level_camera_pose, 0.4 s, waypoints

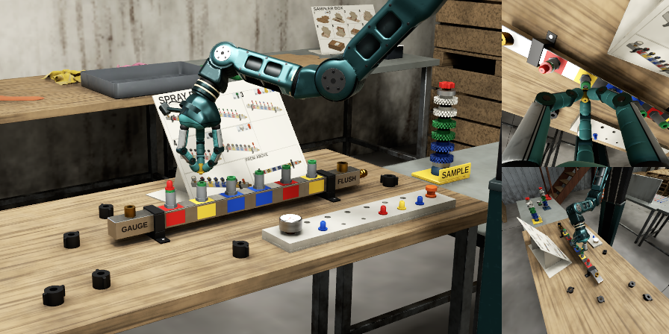R -111 502 1721, 0 100 0, 83 0 56, 8, tips 0 -13 151, 10 6 152, -11 6 152. Base. Camera 647, 0 28 96, 100 0 0
R472626680500600500583500556008t500500500i500500500m500500500 B500500500

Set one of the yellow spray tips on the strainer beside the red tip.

R472630680500600500583500556000t500507497i490495494m509494495
